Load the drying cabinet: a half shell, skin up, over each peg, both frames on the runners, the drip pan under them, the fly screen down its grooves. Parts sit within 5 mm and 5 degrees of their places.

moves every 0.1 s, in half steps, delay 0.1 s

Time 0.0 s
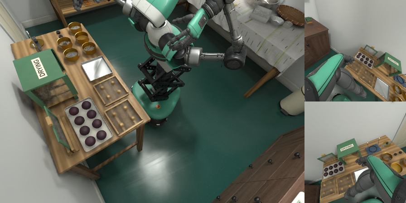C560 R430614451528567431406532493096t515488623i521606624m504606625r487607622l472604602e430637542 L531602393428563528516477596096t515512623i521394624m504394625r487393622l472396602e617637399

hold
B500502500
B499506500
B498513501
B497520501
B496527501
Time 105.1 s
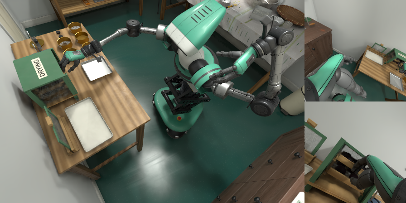C560 R390687406444573460440432458017t515531624i524563625m506562626r490540566l479539560e481680504 L575616364433564538530476592096t515512623i521394624m504394625r487393622l472396602e647654343

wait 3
Rm500500499
hold
R499500502
hold
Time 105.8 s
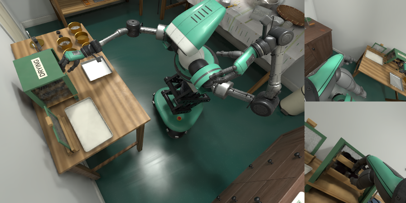C560 R390686406444573460440432458017t515531624i524563625m506563625r490540566l479539560e481680504 L575616364433564538530476592096t515512623i521394624m504394625r487393622l472396602e647654343

hold
hold
R504498501t500497500i500503500m500503500
R507498504t500491500i500508500m500509500
R510498508t500486500i500514500m500514500
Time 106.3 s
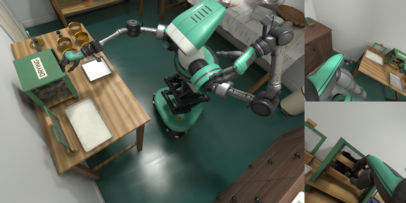C560 R390686407444573461440432459023t515528624i524566625m507566625r490540566l479539560e481680505 L575616364433564538530476592096t515512623i521394624m504394625r487393622l472396602e647654343

R510500508t500483500i500517500m500517500
R511500506t500482500i500518500m500518500
R509500505t500482500i500518500m500518500
R509498505t500481500i500518500m500518500
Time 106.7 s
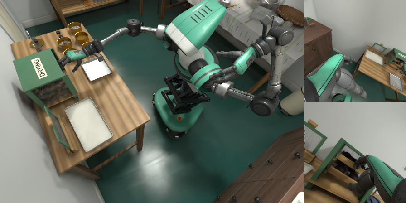C560 R392687408444573461440432459064t515507625i524586626m507587625r490540566l479539560e482680507 L575616364433564538530476592096t515512623i521394624m504394625r487393622l472396602e647654343

R511498506t500482499i500520498m500521500
R509500505t500487498i500521496m500521499
R507502504500500500500i500519495m500518499
R505502504i500515494m499516498
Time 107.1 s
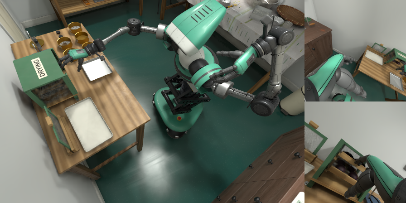C560 R395686410444572460440431459096t515489623i523608623m507605626r490540566l479539560e482681510 L576615364433564538530477592096t515512623i521394624m504394625r487393622l472396602e647654343

R505504504i500509496
R504502506500500500500i500498501m500511498
R506502506i501496502
R506500506i501496501
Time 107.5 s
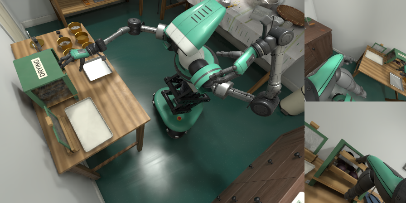C560 R396686411443572460441431459096t515488623i523609623m506615624r490540566l479539560e483681512 L576616364433564538530476592096t515512623i521394624m504394625r487393622l472396602e647654343

R509502505499500502500m500497500
R510502508m500491501
R510502508497500501500m500491501
R509502510497500501500
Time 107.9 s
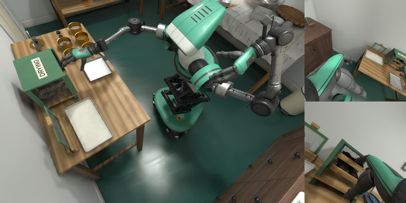C560 R398687412443571460441430460096t515488623i524606624m506609625r490540566l479539560e483682514 L575616364433564538530476592096t515512623i521394624m504394625r487393622l472396602e647654343

R510502508499500504500
R510502508499500504500
R508502507
R508504507497500501500
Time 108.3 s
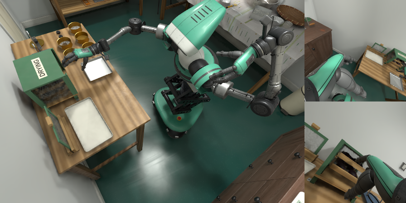C560 R400687414441570459443428461096t515488623i524606624m506607625r490540566l479539560e484684517 L575616364433564538530476592096t515512623i521394624m504394625r487393622l472396602e647654343

R510502508499500504500
R510502508499500504500
R508502509499500504500
R508502507
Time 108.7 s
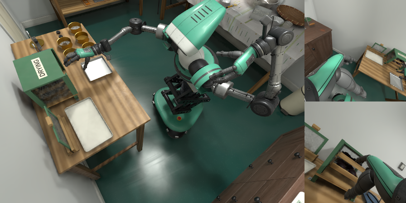C560 R401688416440568458444426462096t515488623i524606624m506607625r490540566l479539560e485686519 L576616364433564538530476592096t515512623i521394624m504394625r487393622l472396602e647654343

R508502507497500501500
hold
hold
hold
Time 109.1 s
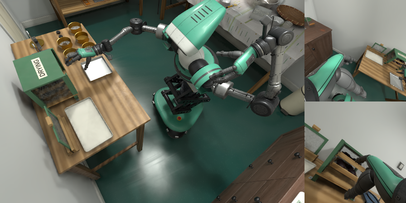C560 R402688416439567457445426462096t515488623i524606624m506607625r490540566l479539560e486686520 L575616364433564538530476592096t515512623i521394624m504394625r487393622l472396602e647654343

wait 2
Rl500499497
hold
Rl500499497
Rl501499497
hold
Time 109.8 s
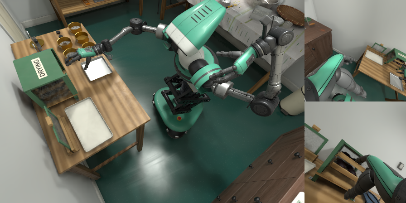C560 R402688416439567457445426462096t515488623i524606624m506607625r490540566l479538557e486686520 L575616364433564538530476592096t515512623i521394624m504394625r487393622l472396602e647654343

hold
Rl500500499
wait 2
R488500492
R476500483
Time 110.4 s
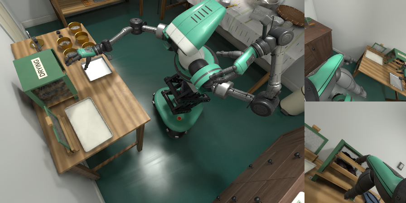C560 R402688416439567457445426462096t515488623i524606624m506607625r490540566l479538554e486686520 L575616364433564538530476592096t515512623i521394624m504394625r487393622l472396602e647654343

R468500476
R468500476
R471500480
R474500483
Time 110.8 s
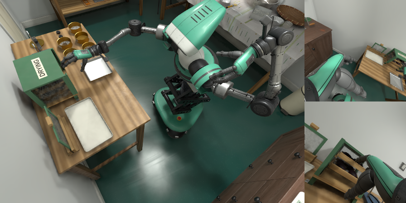C560 R395689411440567457445426462096t515488623i524606624m506607625r490540566l479538554e483686513 L575616364433564538530476592096t515512623i521394624m504394625r487393622l472396602e647654343

R479500487
R481500487
R484500490
R485500489
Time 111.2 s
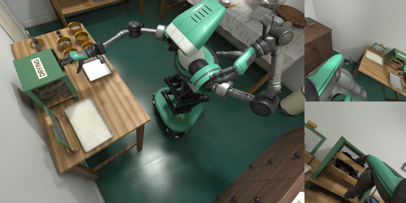C560 R392689409439567457445426462096t515488623i524606624m506607625r490540566l479538554e482686508 L575616364433564538530477592096t515512623i521394624m504394625r487393622l472396602e647654343

R486504491
R490506492
R492508497
R495512496
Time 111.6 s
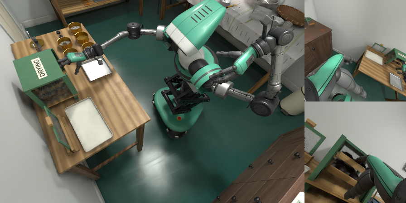C560 R389690407439566457445425463096t515488623i524606624m507606625r490540566l479538554e482686506 L576615364433564538530477592096t515512623i521394624m504394625r487393622l472396602e647654343

R497512497
Ri500500501
hold
hold
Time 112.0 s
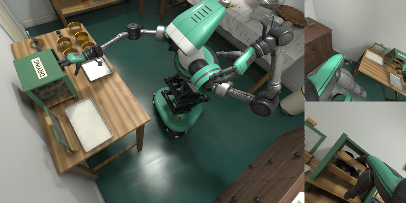C560 R389691407439567457445426462096t515488623i524609623m506607625r490540566l479538554e482687505 L575616364433564538530476592096t515512623i521394624m504394625r487393622l472396602e647654343

hold
R510502508
R520500515
R525500519
